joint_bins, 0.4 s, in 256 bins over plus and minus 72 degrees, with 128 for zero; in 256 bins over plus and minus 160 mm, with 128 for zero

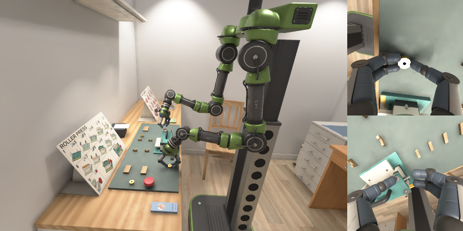R joints 0 -2 111 36 -89 121, 477 -154 971, 2 1 -100, -42 -91 -2, 30, tips 0 -25 129, 12 22 130, -12 22 131. L joints -15 -17 108 -17 -55 -153, 412 161 869, 0 -1 -100, 99 13 0, 17, tips 0 18 130, 12 -16 131, -12 -17 131. Torso joints 750. Base. Camera 377 961 1510, 3 -93 -37, -100 -4 3

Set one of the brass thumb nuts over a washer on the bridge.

149 136 112 133 121 107 69 128 128 128 128 128 128 128 128 128 112 134 138 116 105 148 4 128 126 125 128 129 127 128 129 127 128 128 128 128
